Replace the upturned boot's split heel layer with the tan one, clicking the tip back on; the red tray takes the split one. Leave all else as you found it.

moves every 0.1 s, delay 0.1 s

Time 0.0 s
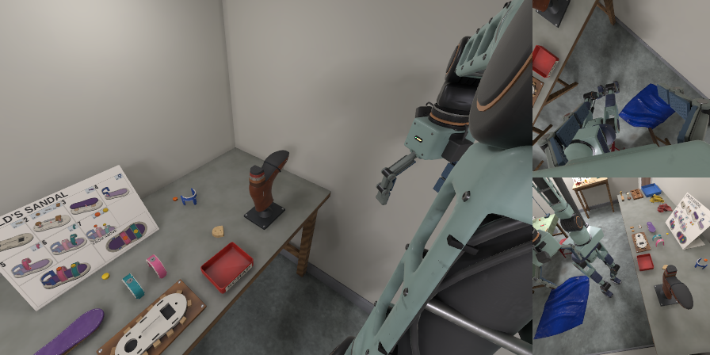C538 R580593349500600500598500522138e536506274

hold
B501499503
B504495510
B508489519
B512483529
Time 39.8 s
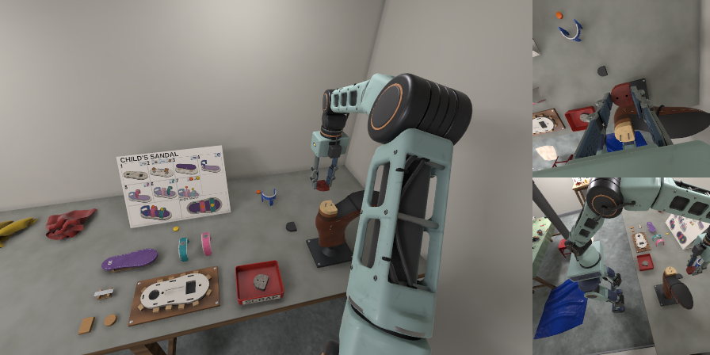C538 R546626406500600501598500522042e547528318

R501474459e498471462
R500485459e498476465
R500500466
R501514478
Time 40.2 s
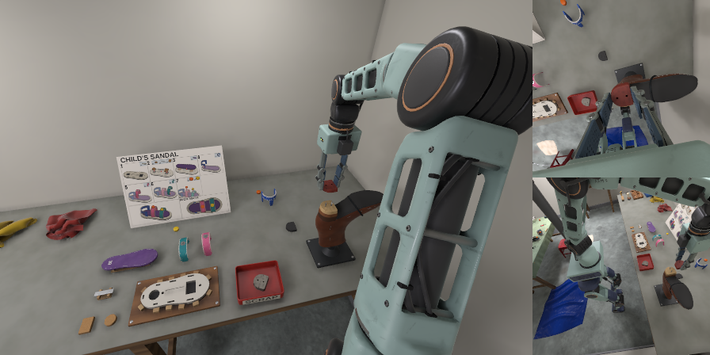C538 R546616390500600501597500522042e546519305

R501520489
R501515497
R500508499
hold
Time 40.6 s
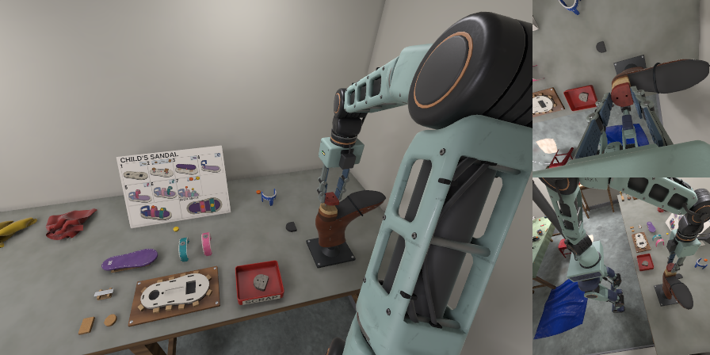C538 R547623383500600500598500522042e546517302

R500501500
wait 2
R500500501
R500501501
R500504501500499500500
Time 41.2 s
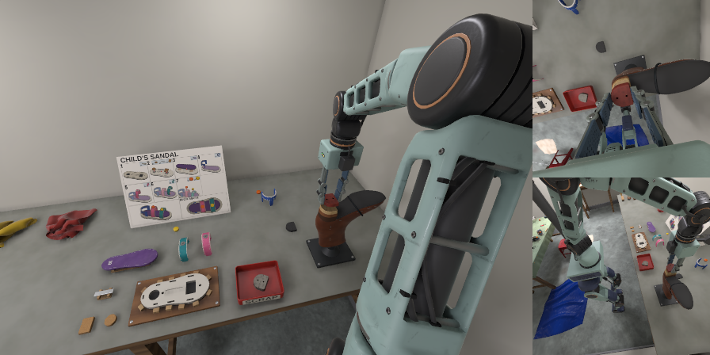C538 R547624383500600500597500522042e546517303

R500505500
R500505500
R500505500
R500506500
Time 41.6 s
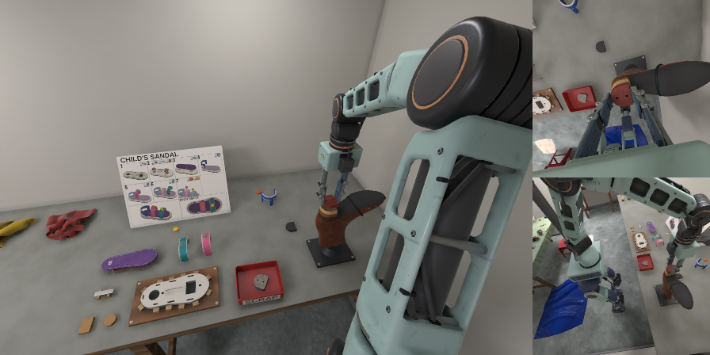C538 R547625384500600500597500523042e547518304

R500506500
R500505500
R500505500
R500504500
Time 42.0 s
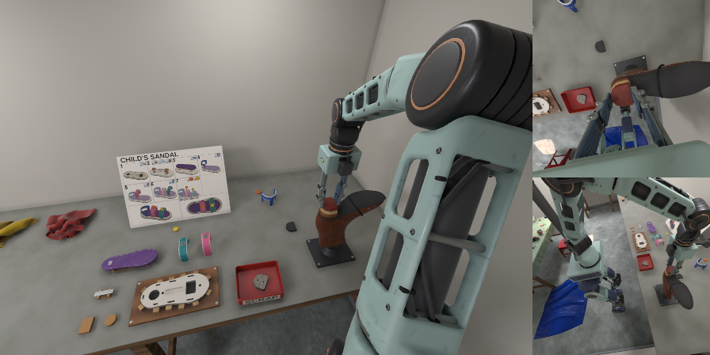C538 R547628384500600500597500523042e547519304

hold
hold
R500500500500500500526
hold
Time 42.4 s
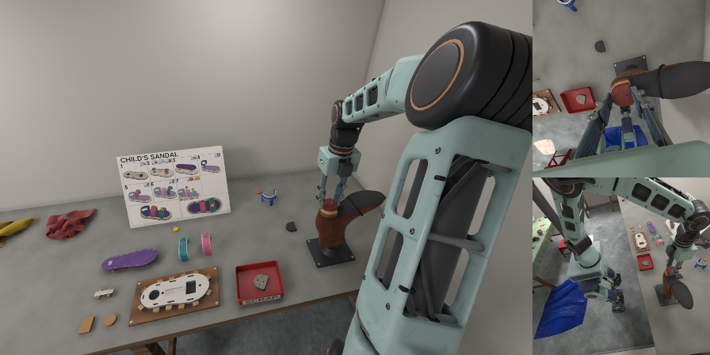C538 R547629384500600500597500523042e547519305

hold
hold
hold
hold
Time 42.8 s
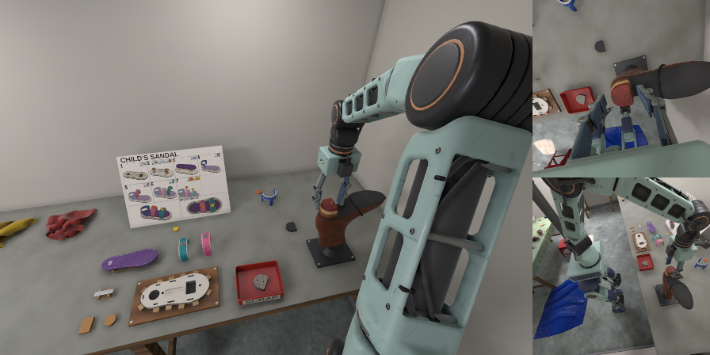C538 R547629384500600500597500523068e547519305

R500499500
R500495500
R500491500
R500487500
R499484501
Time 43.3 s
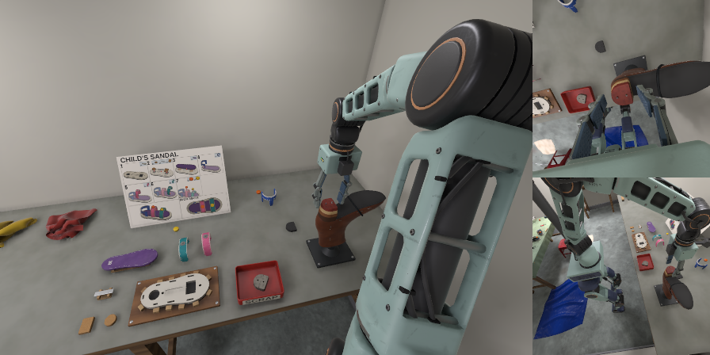C538 R547627384500600500597500523068e547518304

R497480504
R494481508
R487490517
R481504525
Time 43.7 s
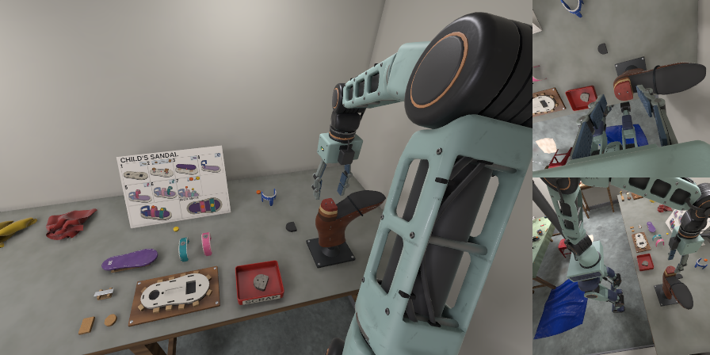C538 R545619385500600500597500523068e545517303

R479520530
R479531530
R480537527
R482540524
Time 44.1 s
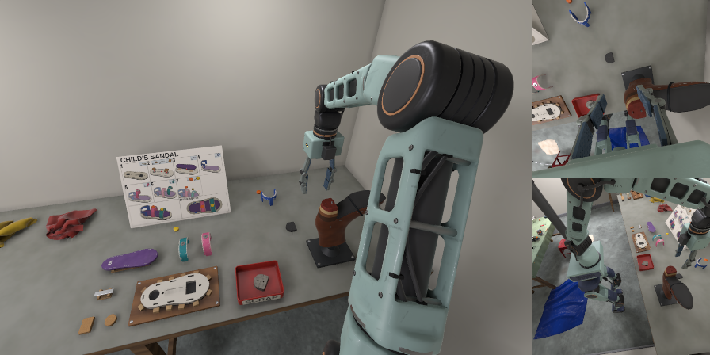C538 R537626397500600499597500523068e544525315

R484543522501501500500
R485545520e498528527
R488545517
R490546514
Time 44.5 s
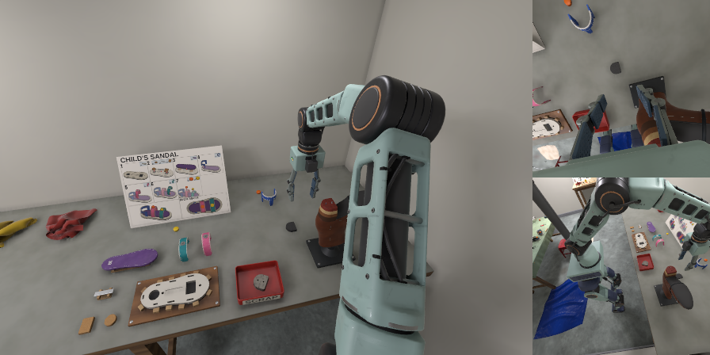C538 R529645407500600499597500522068e543537329

R491547512
R493548510
R495549508
R497547506
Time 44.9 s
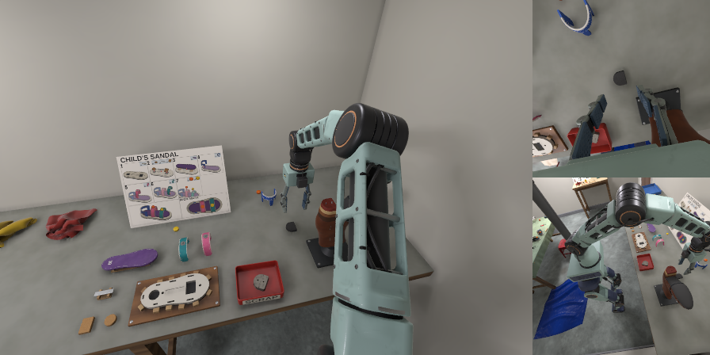C538 R525665413500600499597500522068e540550339

R497538503
R499526501
R500512501
hold
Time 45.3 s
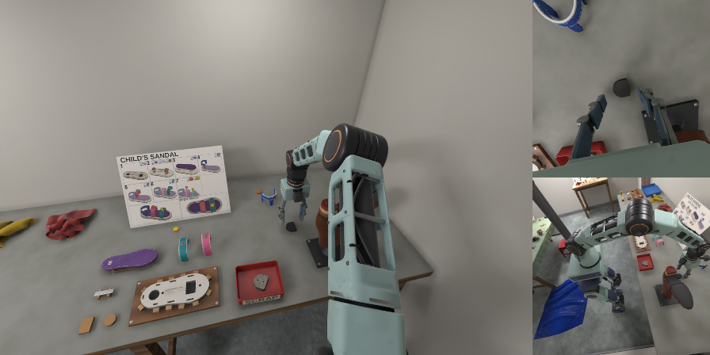C538 R524682414500600500597500523068e539561344

hold
hold
R499507500500501500500
R499515500500502500500
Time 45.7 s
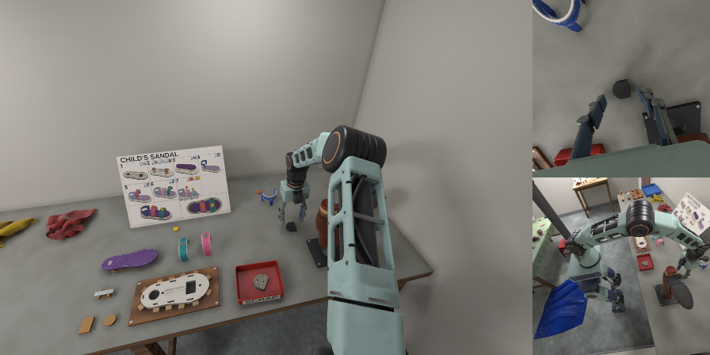C538 R524683414500600500597500523068e539561344

R499516500500502500500
R500513500
R500510500
R500510500
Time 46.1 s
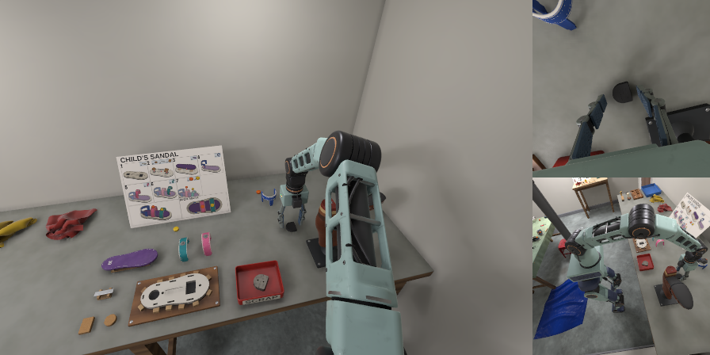C538 R523689414500600500598500520068e538565346

R500506500
hold
hold
R500500500500500500460
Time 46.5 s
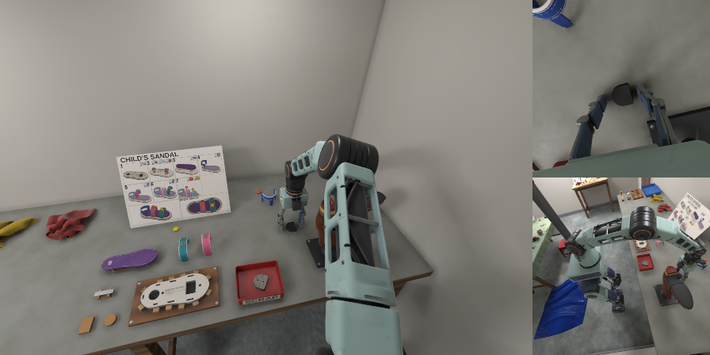C538 R523692414500600500598500520068e538567347

R500500500500500500460
R500500500500500500460
R500500500500500500460
R500500500500500500460
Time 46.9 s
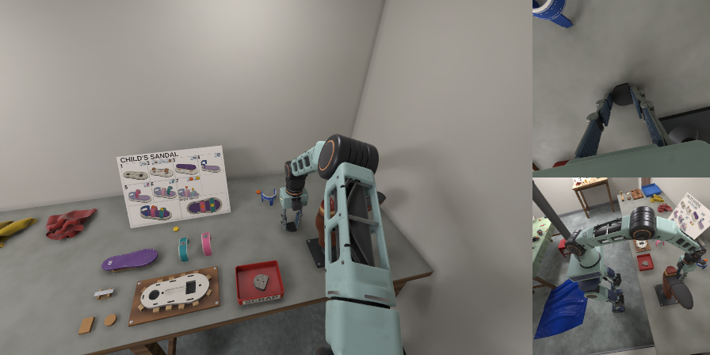C538 R523692414500600500598500520040e538567347

hold
R500499500
R500494500
R500487500e504493497
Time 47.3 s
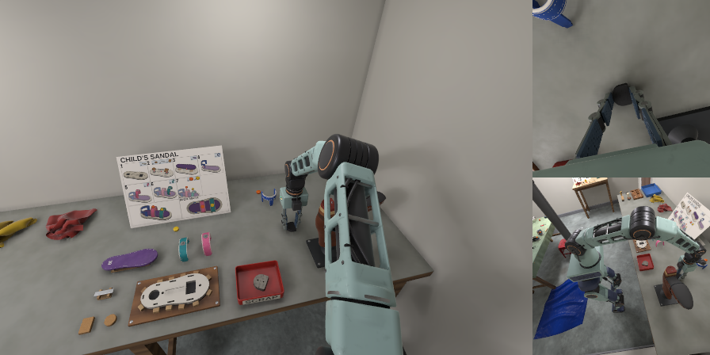C538 R523691414500600500598500520036e538567346

R500476500
R501467500
R500456500
R501450498
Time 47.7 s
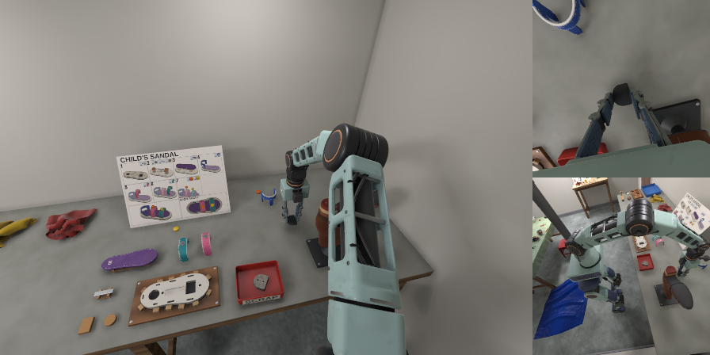C538 R523677414500600501598500520036e539557342

R502447497
R502447496
R503449494499499500500
R505449492
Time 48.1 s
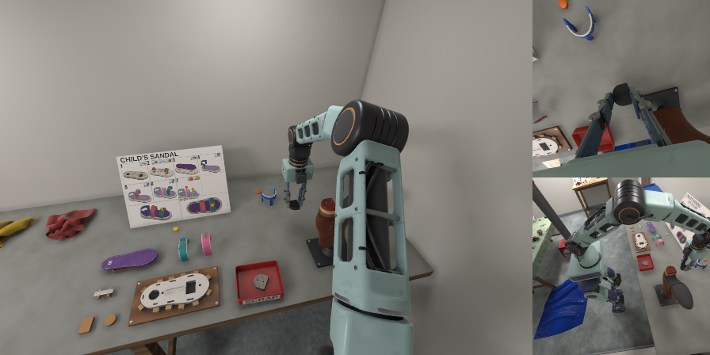C538 R525653413500600500598500521036e540544335

R509449489e506474479
R511450485e508473476
R514455480
R517457477499499500500
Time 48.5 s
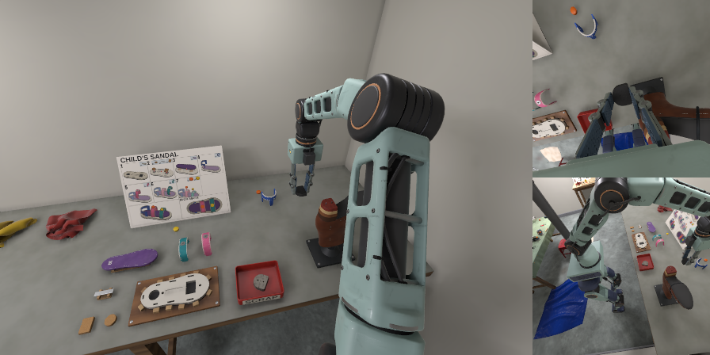C538 R528634407500600501598500521036e541535327

R522462471
R525470467
R527480465
R526490465
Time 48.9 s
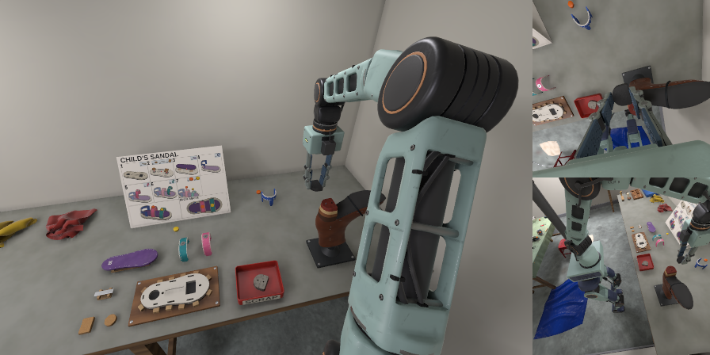C538 R539619394500600501598500522036e544523312

R520504473
R514514483
R507516492
R502512497500499500500
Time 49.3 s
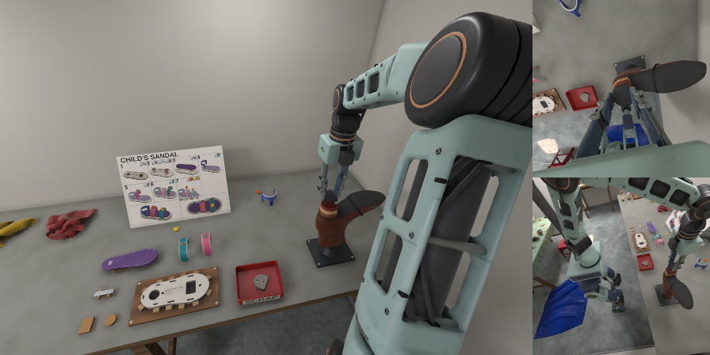C538 R547621384500600500598500522036e545517302

R500506500
hold
hold
hold
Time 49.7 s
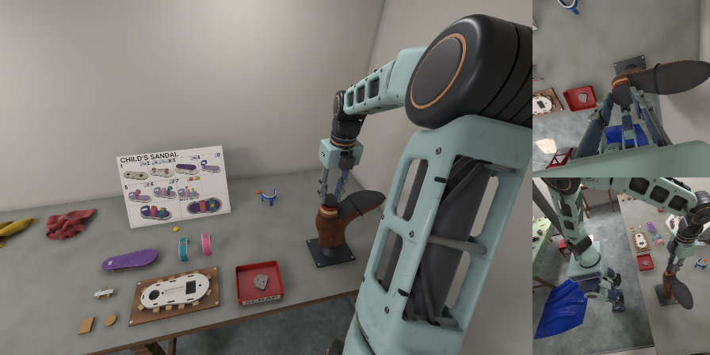C538 R547623384500600500597500522039e546517303

hold
R500502500
R500503499
R500504499
R500504500
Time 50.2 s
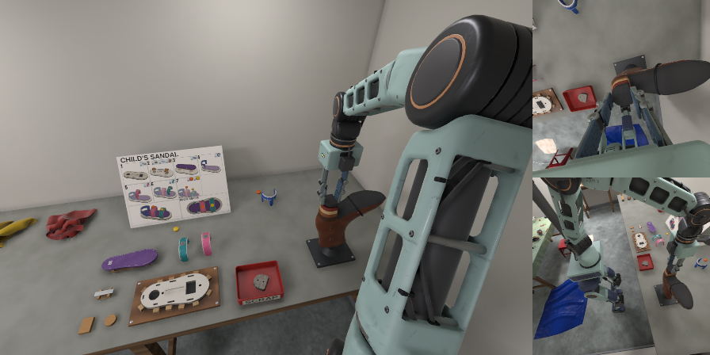C538 R547624383500600500597500522040e546517303

R500505500
hold
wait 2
R500504500
R500508500
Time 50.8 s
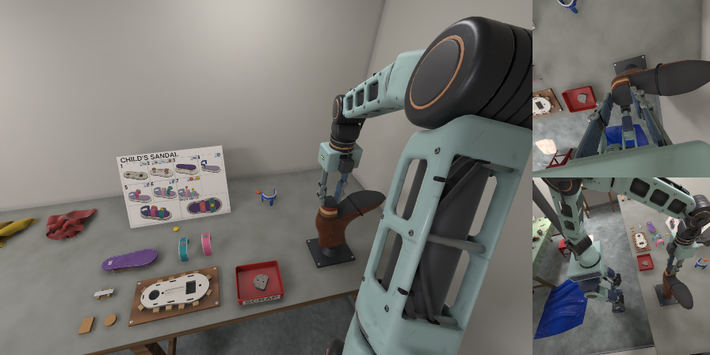C538 R547626383500600500597500522040e546518304

R500511500
R500515500
hold
hold
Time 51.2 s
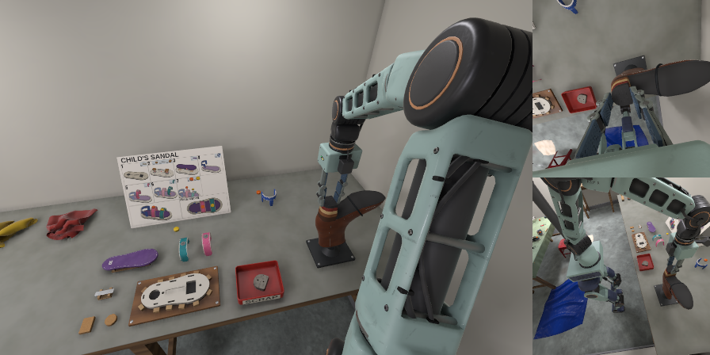C538 R547626384500600501597500522040e546518305

R500509500
R500504500
R500501500
R500499500
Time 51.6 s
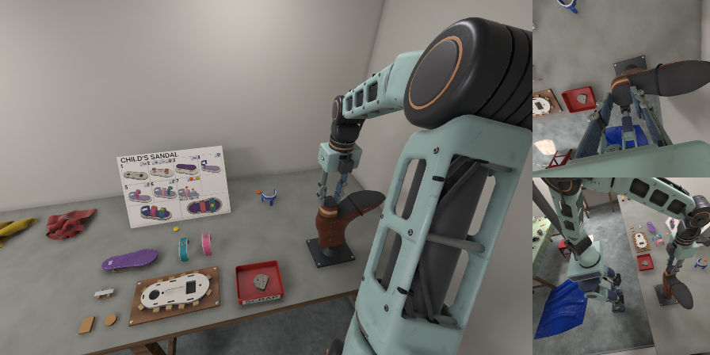C538 R547626384500600500597500522040e546518304

hold
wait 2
R500499500500500500528
hold
hold
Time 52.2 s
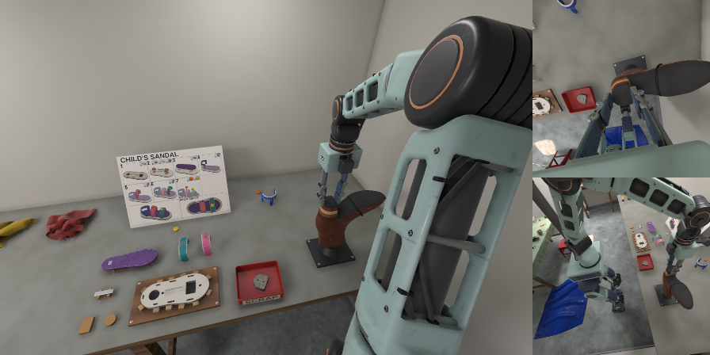C538 R547626383500600501597500522041e546518303

hold
hold
hold
R499494500
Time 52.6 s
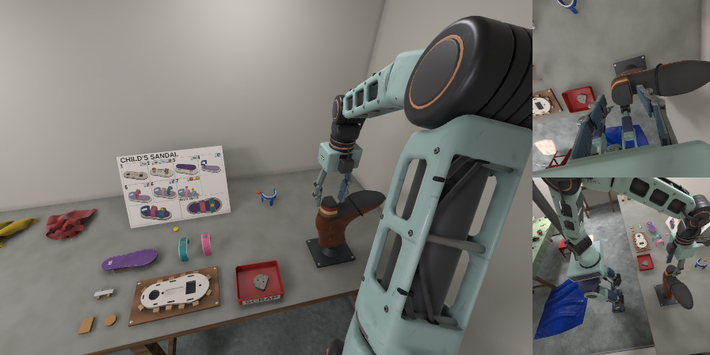C538 R547626383500600500597500522068e546518303

R499482500
R494472499
R484467497
R472472496
